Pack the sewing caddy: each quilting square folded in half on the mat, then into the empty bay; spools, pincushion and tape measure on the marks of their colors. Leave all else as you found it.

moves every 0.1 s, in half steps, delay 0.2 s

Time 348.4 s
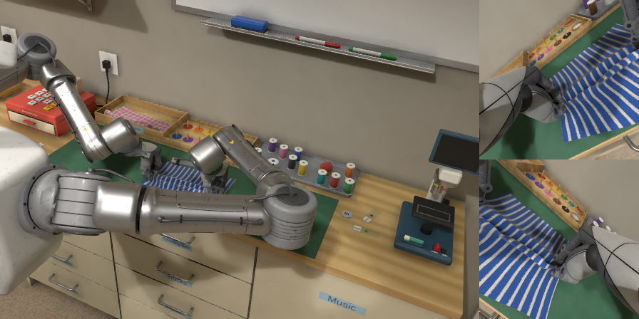C534 R493707511500600500527500596000t517541635i526555636m506557636r489551631e533642414 L445708526500600500460500408000t518451632i525438635m506442634r489444631e364624546

Rt505537482 Lt503474486
Rt505537481 Lt503474486r500501500
Rt505537481 Lt503474486r500501500
Rt505537481 Lt503474486
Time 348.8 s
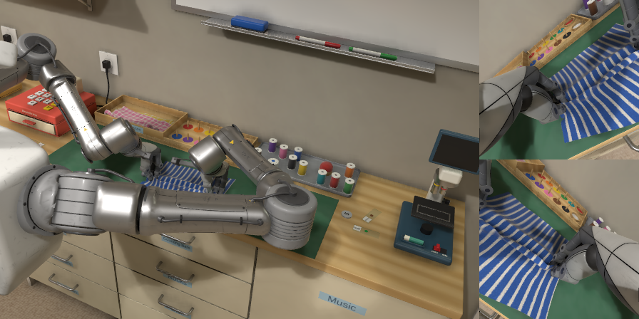C534 R493707511500600500527500596000t517541635i527555636m506558636r489551631e533642414 L445708526500600500460500408000t519451632i528439635m506442635r489445631e364624546

Rt505537482 Lt503474486
R499494498t505537482 L498492501t503474486
R497486497t505537482 L498482501502502499500t503474486
R495474497502502499500t505537482 L500472500501504498500t503473486
R495462495504502499500t505537482 L500464500501504498500t503473486e492474500
R494458493t505537481 L500460500502504499500t503474486e495468497
